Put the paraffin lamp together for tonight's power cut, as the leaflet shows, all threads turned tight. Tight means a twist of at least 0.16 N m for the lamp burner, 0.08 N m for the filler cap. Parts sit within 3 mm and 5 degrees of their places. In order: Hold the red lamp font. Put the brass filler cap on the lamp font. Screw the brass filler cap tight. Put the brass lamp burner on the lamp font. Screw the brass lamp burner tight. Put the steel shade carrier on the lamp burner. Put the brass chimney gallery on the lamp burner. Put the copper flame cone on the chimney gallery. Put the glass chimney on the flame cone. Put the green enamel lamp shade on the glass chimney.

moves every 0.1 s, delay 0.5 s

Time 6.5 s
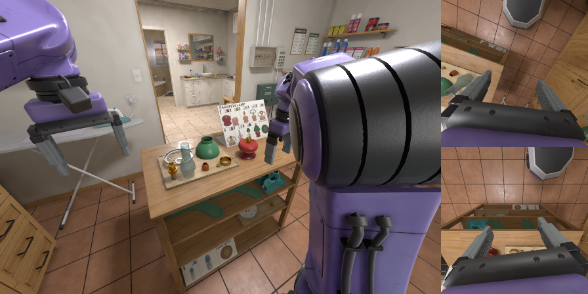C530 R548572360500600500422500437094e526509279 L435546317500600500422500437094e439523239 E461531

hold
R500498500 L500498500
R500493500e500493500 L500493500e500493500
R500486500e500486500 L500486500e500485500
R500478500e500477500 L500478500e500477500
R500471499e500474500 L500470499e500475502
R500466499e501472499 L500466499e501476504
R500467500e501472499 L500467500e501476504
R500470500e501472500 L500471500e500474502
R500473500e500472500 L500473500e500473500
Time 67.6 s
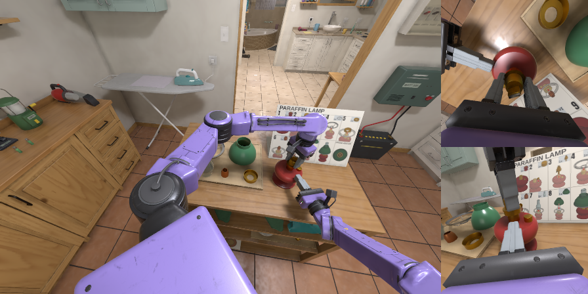C545 R584643347483508598599500517000e588578235 L581636360500600501440500580042e498578353 E557546

L500500501500424500500e500490500
L501500501500425500500
L501501499500436500500e504474496
L501502498500452500500e510454490
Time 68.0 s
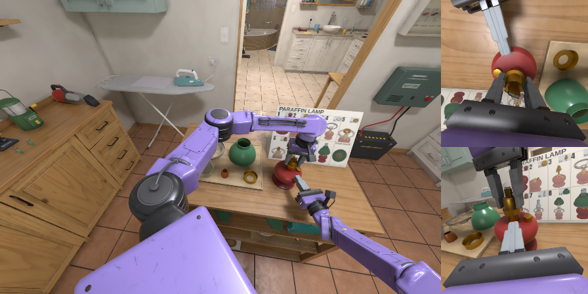C545 R584645347483508598599500517000e588580235 L581638360500600500400500506042e498576353 E557546

L500501500500466500500e516440482
L500499503500476500500e516447480
L499498505
L499499504500493500460
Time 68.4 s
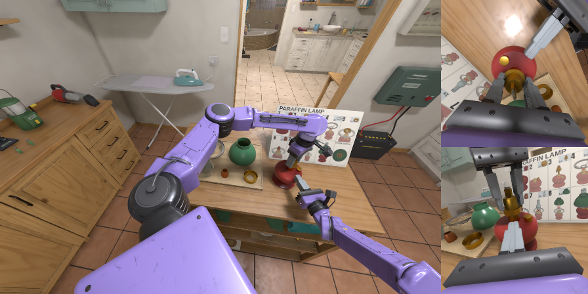C545 R584644347483508598599500517000e588579235 L581637359500600500430500429042e499570353 E557546

L499500503500498500460
L500501501500500500490
L500501500500501500490
L500501500500508500490e502497498
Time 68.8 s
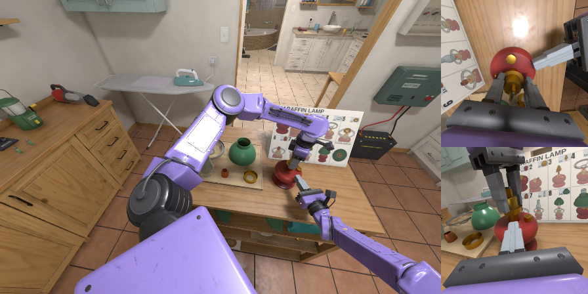C545 R584644347483508598599500517000e588579236 L581637360500600500457500410042e503554347 E557546

L500501500500520500500
L500501500500538500500
L500501500500555500500
L500501500500567500500
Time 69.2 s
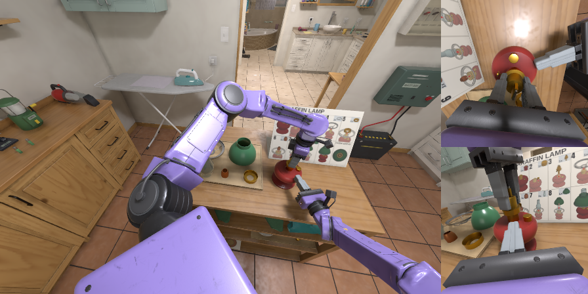C545 R584644347483508598599500517000e588579235 L581637360500600500458500409033e503553347 E557546

L501501500500573500500e494514507
L501501500500575500500
L501501500500576500500e493518508
L501501500500576500500
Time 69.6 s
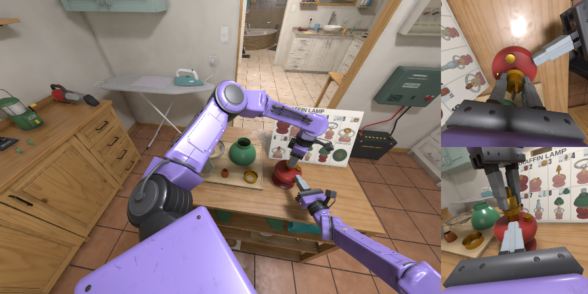C545 R584644347483508598599500517000e588579235 L581637360500600500430500429033e503553347 E557546

L501501500500576500500
L501501500500575500500e494514505
L501501500500575500500
L501501500499575500500e494518505
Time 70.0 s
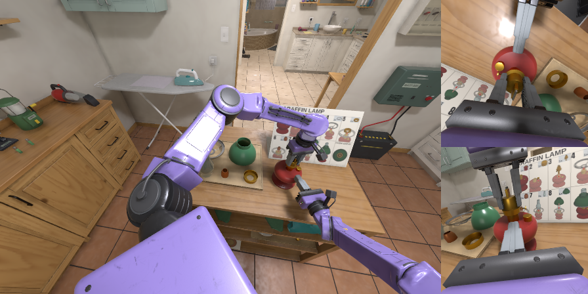C545 R584644347483508598599500517000e588579235 L581637360500600500400500505033e502558349 E557546

L501501500499576500500
L501501500499576500500
L501501500500576500500e497515503
L501501500499576500500
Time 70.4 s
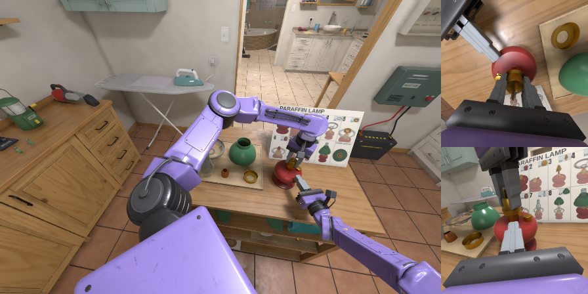C545 R584644347483508598599500517000e588579235 L581637360500600500439499579033e500563351 E557546

L501502499499576500500
L501502499500575500500e499514502
L501502499500575500500
L501502499500576500500
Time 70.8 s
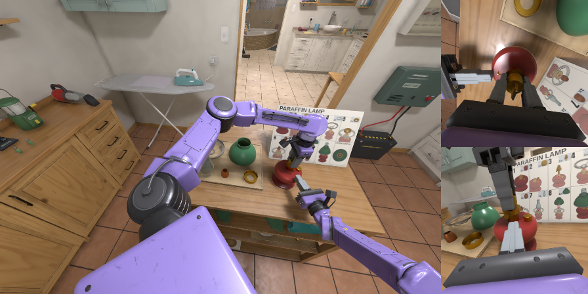C545 R584644347483508598599500517000e588579235 L581637360500600500521500598033e499567352 E557546

L501502499500576500500e500512501
L501502499500576501500
Re500502500 L501502499500576501500e500515500
L501502499500576500500
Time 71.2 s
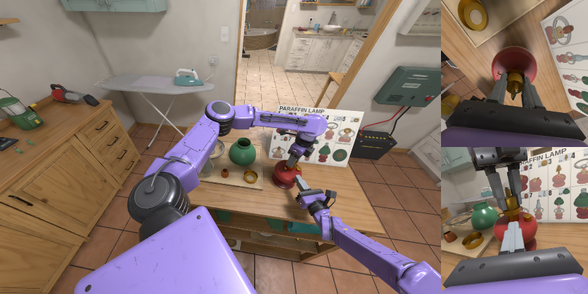C545 R584645347483508598599500517000e588579235 L581637360500600500588500547033e498572353 E557546

L500502499500576500500e500515500
L500502499500575500500
L500502499500575500500
L500502499500576500500e500515499
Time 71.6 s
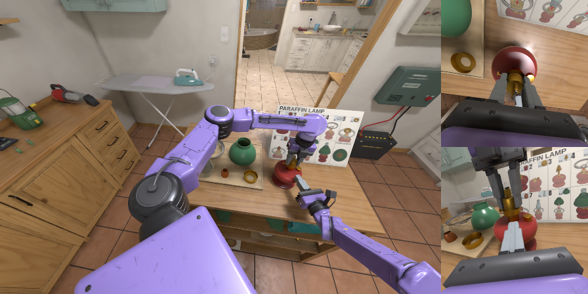C545 R584644347483508598599500517000e588578235 L581637360500600500593500463033e498575353 E557546

L500502500500576500500
L501502499500566500500e501520497
L502502498500549500500e503525495
L502501497501532500500e506547487
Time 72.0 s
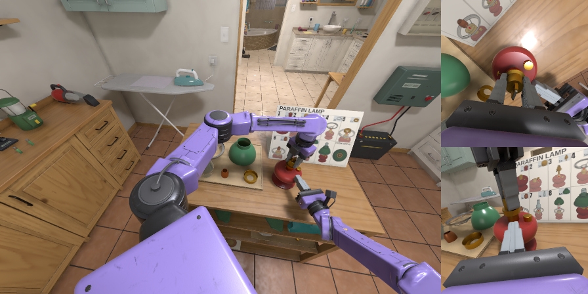C545 R584644347483508598599500517000e588579235 L581637360500600500532500405033e497579353 E557546

L503500498500523500500e512564475
L501501499500518499500e518572464
L499503501498512499500e515556467
R499502502
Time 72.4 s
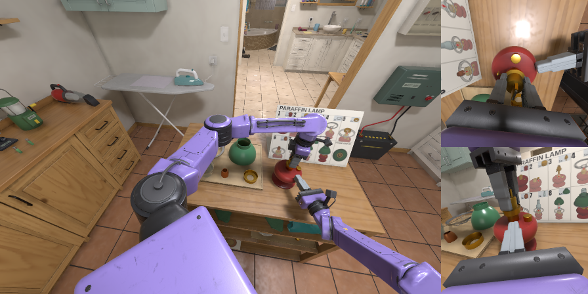C545 R584644347483508598599500517000e588579235 L581637360500600500462500407033e497583353 E557546

hold
hold
hold
L500502499500499500510
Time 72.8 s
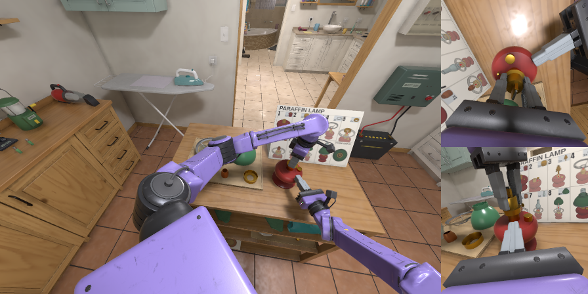C545 R584644346483508598599500517000e588579235 L581637359500600501436501423033e502605343 E557546

hold
L500501500500498500500
L501500501500488500500e497492506
L501500501500474500500e493482514
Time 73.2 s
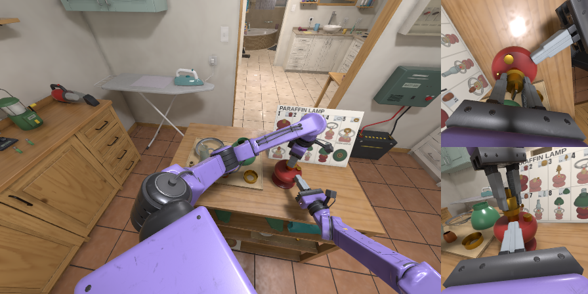C545 R584644347483508598599500517000e588579235 L581637360500600500435500424033e503607341 E557546

L501500501500455500500e488468522
L500500500500439500500e487461524
L499500501500429500500
L499500501499425500500
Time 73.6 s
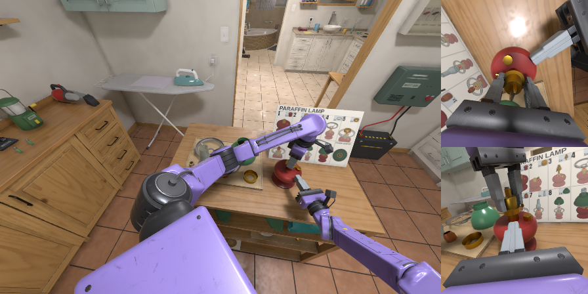C545 R584644347483508598599500517000e588579235 L581637360500600500438500422043e503607341 E557546

L499500501499424500500e496484507
L500500501499424500500
L500500500500424500500e498492503
L500500500500425500500
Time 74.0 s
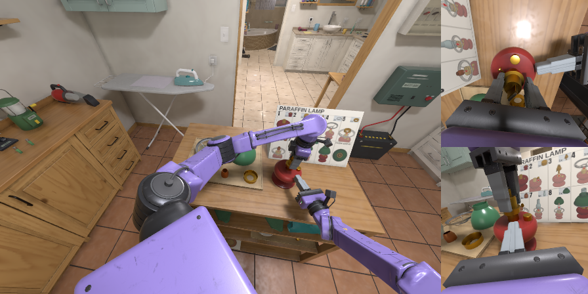C545 R584644347483508598599500517000e588579235 L581637360500600501493501400043e499597348 E557546

L500500500500425500500e498494502
L500500501500425500500
L500500501500424500500e500492502
L500500501500424500500
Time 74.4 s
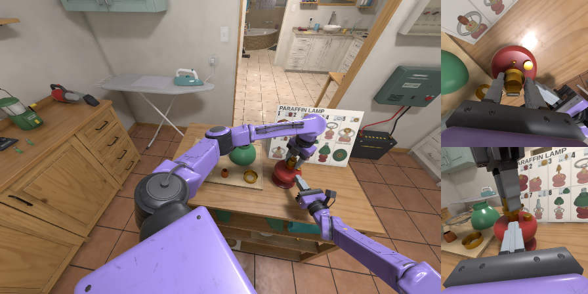C545 R584644347483508598599500517000e588579235 L581637360500600500572500430043e498591350 E557546

L500500500500424500500e500491502
L500500500500425500500
L500500500500425500500e500490502
L500500501500425500500
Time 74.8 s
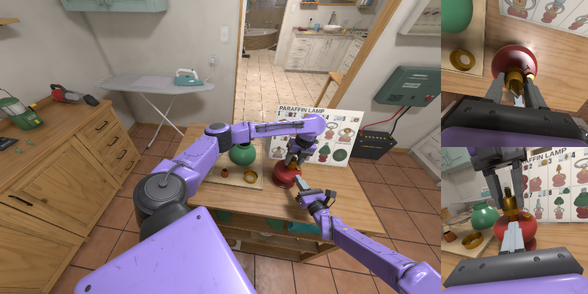C545 R584644347483508598599500517000e588579235 L581637360500600500600500509043e498589351 E557546

L501500500500424500500e500491501
L501500500500424500500
L500501500499424500500e499492501
L500500501500425500500
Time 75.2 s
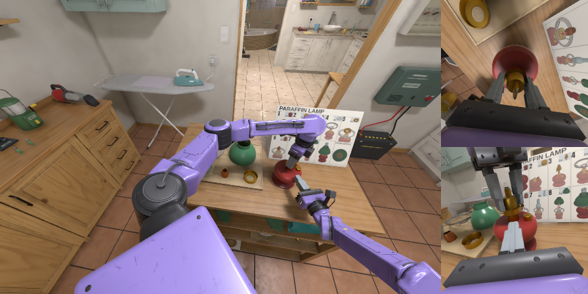C545 R584645347483508598599500517000e588579235 L581637360500600500557500582043e497585352 E557546

L500500501499425500500e499490501
L500499501500425500500
L500500500500424500500e500492500
L500500500500424500500
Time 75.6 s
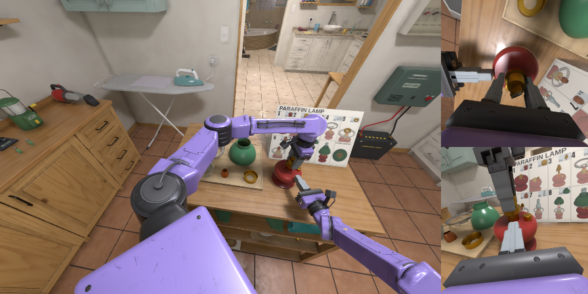C545 R584644347483508598599500517000e588579235 L581637360500600500474500597043e497582353 E557546

L500501500500424500500
L500501501500425500500e500489501
L500500501500425500500
L500500500500427500500
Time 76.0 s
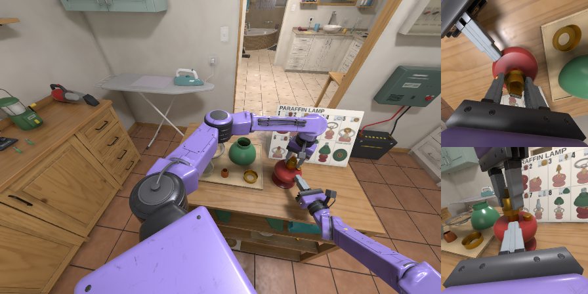C545 R584644347483508598599500517000e588579235 L581637360500600500410500543043e497577353 E557546

L501500498500440500500e505470496
L501500498500456500500e509452490
L500500499500469500500e515442483
L499499503500478500500e516447480
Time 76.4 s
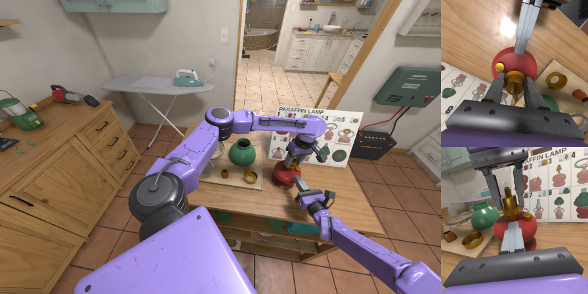C545 R584645347483508598599500517000e588579235 L581638360500600500409500459043e498574353 E557546

L499499504500486500500
L498499504500493500460
L499500502500498500460
L500500500500500500467
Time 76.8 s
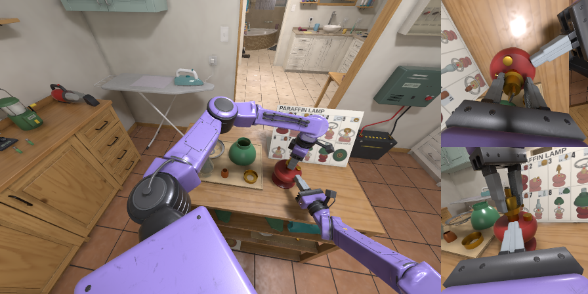C545 R584644347483508598599500517000e588579235 L581637359500600500447500415043e501561350 E557546

hold
L501500499501505500500e501497498
L500500499500517500500e502495497
L500500499500534500500
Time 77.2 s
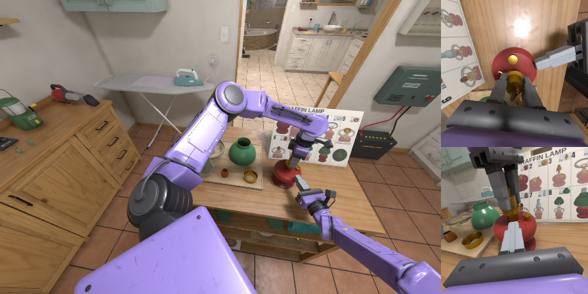C545 R584644347483508598599500517000e588579235 L581637360500600500458500409033e503553347 E557546

L500500499500553500500
L501500500500566500500e493512507
L501500500500573500500
L501500500500575499500e492519510
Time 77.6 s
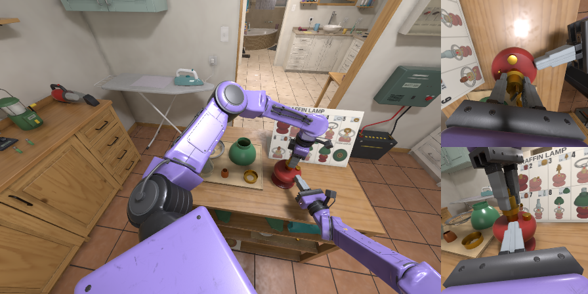C545 R584644347483508598599500517000e588579235 L581637360500600500454500411033e504553346 E557546

L500500500500575499500
L500500500500575499500
L501501500500576499500e494514506
L501501500500576499500
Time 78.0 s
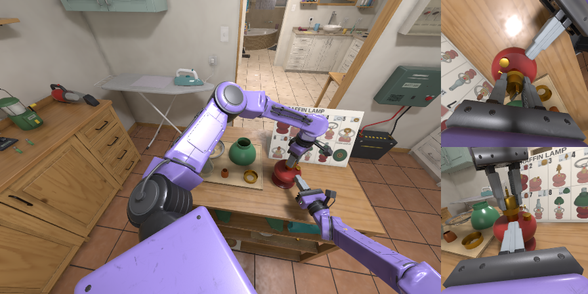C545 R584644347483508598599500517000e588579235 L581637360499600500409499459033e503555348 E557546

L502501499500576500500e495517505
L501501499499575500500
L501501499499576500500
L501501498499576500500e495516504
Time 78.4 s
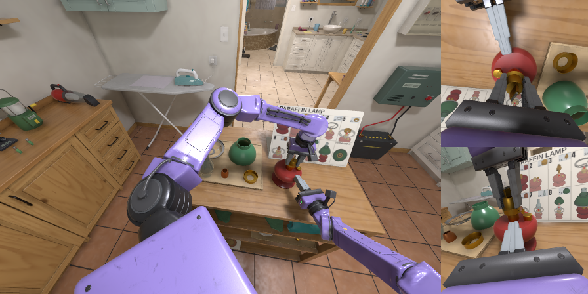C545 R584644347483508598599500517000e588579235 L581637360499600500410499543033e501560350 E557546

L501501497499576500500
L501501497499576500500
L501501497499576500500e498513502
L501501496499576500500
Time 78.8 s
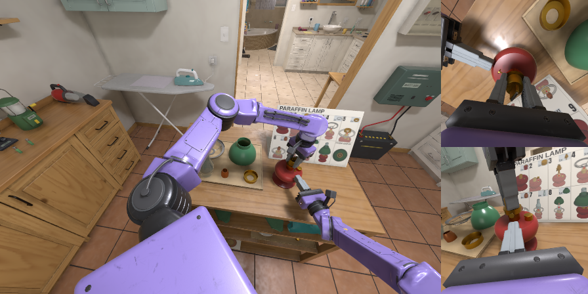C545 R584644346483508598599500517000e588579235 L581637360500600501474499597033e499565351 E557546

L500501496499576501500e498517502
L500502496498576501500
L500502496498576501500
L501502496498576501500e499512500
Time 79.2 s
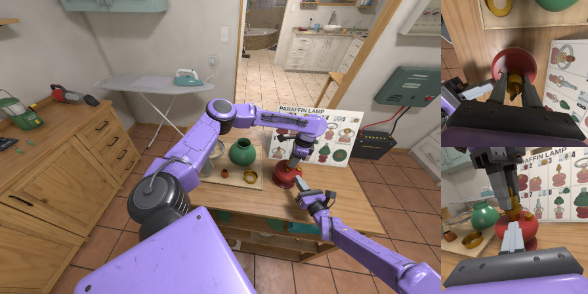C545 R584645346483508598599500517000e588579235 L581638361500600501557499582033e498569352 E557546

Re497499503 L501502496499576500500e500513500
L501502496499576501500e499513500
L501502497499576501500e500514499
L501502497499576501500
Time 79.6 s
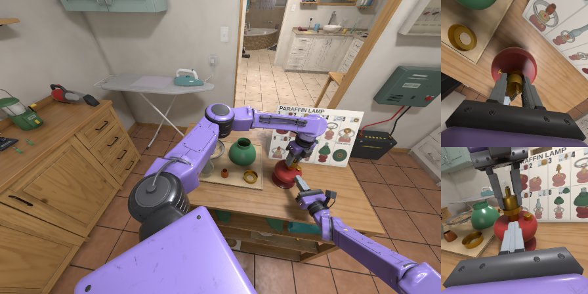C545 R584645346483509598599500517000e588579235 L581638361500600501600500510033e498574353 E557546

L501502497499576500500
L500502498499575500500e500514499
L500502498500575500500
L500502498500569500500e500519498
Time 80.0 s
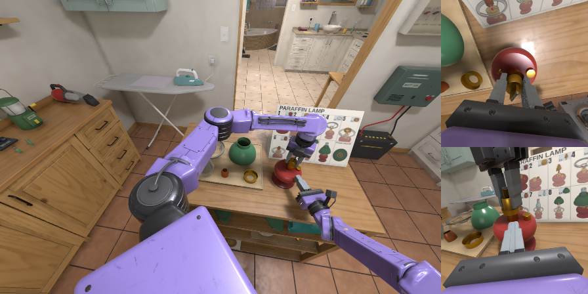C545 R584643346483508598599500517000e588577235 L581636360500600501572500430033e497576353 E557546

L501501498500553500500e502523496
L501500497500536500500e505543489
L501500497500525500500e511561478
L500500498500520500500e519572465
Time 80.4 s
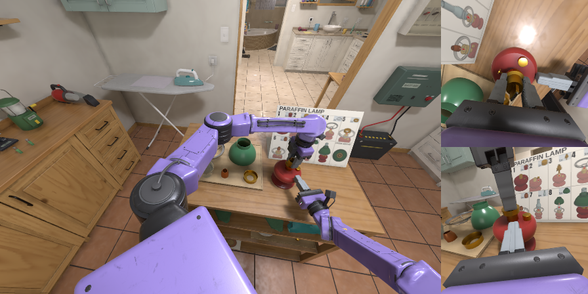C545 R584645347483508598599500517000e588579235 L581638360500600500504500400033e497580353 E557546

L498502500499515501500e518561463
hold
L496503499498504501500
hold
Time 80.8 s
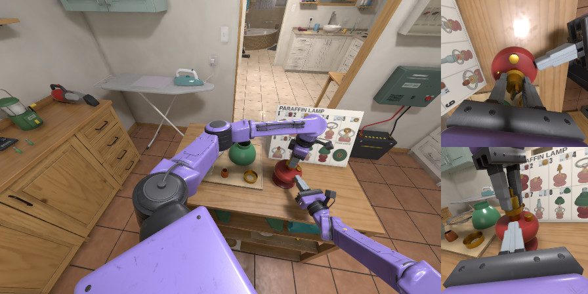C545 R583644346483508598599500517000e588578235 L582637360500600501446501416033e499593350 E557546

hold
hold
R503494499 L499503497498501502510
R504486494 L499502497498500502509
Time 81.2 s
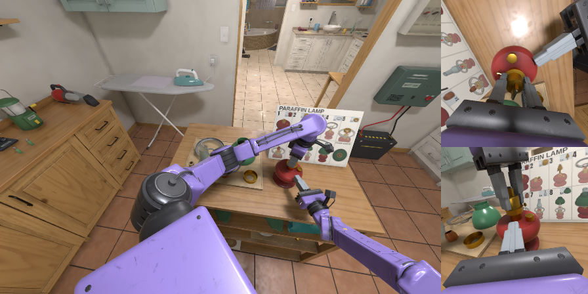C545 R583644347483508598598501517000e587578236 L581637360501600502437502423033e503608341 E557546

R506477481 L499495498499496501500
R507476466 L500482499499489500500e498483511
R509481453 L500467499500478500500e496466520
R509488449500500500540 L498457500500469500500e492452526
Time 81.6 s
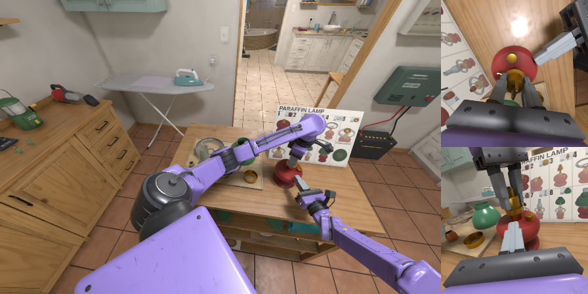C545 R583644346483508598598501517000e588578235 L581637360501600501437502423038e503608341 E557546

R507494456500500500540 L486460505500463500500e480450529
R505497467500500500540 L470471512499460500500e464454530
R503498482501499500533 L453490519499462500500
R501499492 L442505523499465500488
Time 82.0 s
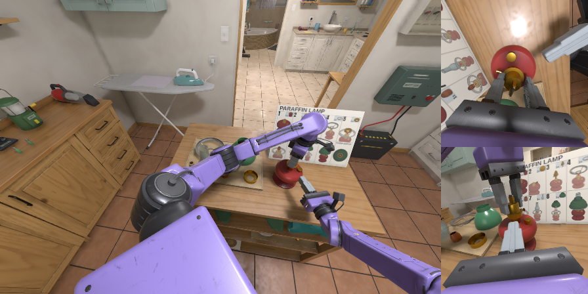C545 R586637337484509598599500516000e594568229 L581633359500600500445500417042e503604343 E557546

L436515525499468500500
R500500500500500500500 L434518525499469500500
L434518525499469501500
L434518525499469501500e436494500
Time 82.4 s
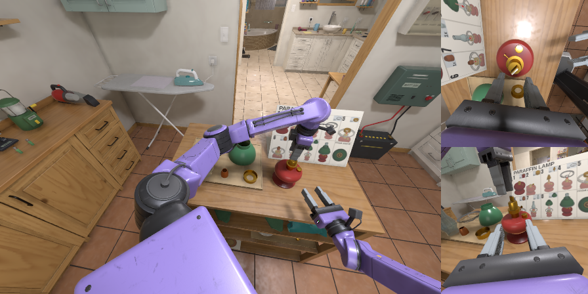C545 R587636325484509598599500516070e598563222 L574622363500600501484501401042e493589353 E557546

L434518525500469501500e439492496
L434518526500469500500
L434517526500470500500
L434517526500470500500
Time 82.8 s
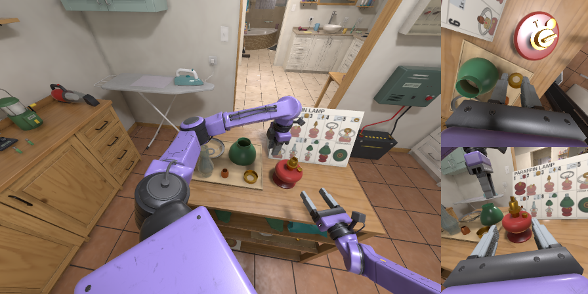C545 R588636324483508598599500517070e598563221 L553628371501600500521500402030e471587357 E557546

L435517525500470501500
L435517525500469501500
L435518525500470501500
L435518526500470500500
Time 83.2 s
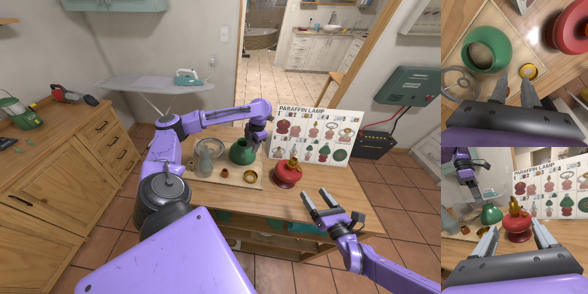C545 R588636325483508598599500517070e599563221 L531634379501600500554500416030e451583355 E557546

L435518525500470500500
R500500499 L435517525500469500500
L435517525500469500500e481478484
L435517525500470500500e484483486
